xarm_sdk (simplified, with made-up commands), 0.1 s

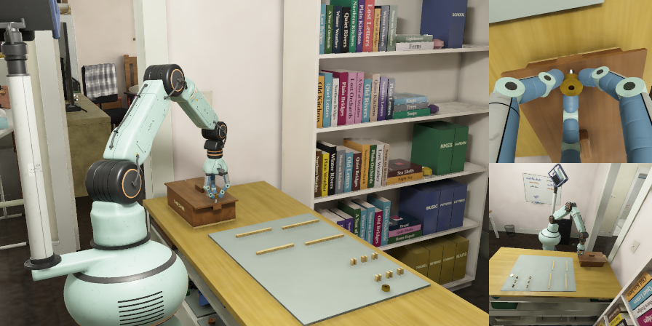R 332 -440 935, 0 0 -100, 61 79 0, 19, tips 0 -17 147, 16 9 146, -15 9 147. Base. Camera -1361 248 1586, 87 -41 -28, -43 -90 -1
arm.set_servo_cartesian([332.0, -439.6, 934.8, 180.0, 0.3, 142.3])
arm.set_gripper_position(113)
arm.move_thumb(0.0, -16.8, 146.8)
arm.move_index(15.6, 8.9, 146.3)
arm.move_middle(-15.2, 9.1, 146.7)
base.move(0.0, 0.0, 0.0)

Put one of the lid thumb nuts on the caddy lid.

arm.set_servo_cartesian([332.0, -439.6, 930.8, 180.0, 0.3, 142.3])
arm.set_gripper_position(26)
arm.move_thumb(0.0, -10.5, 143.3)
arm.move_index(8.1, 5.2, 142.8)
arm.move_middle(-6.7, 3.4, 142.3)
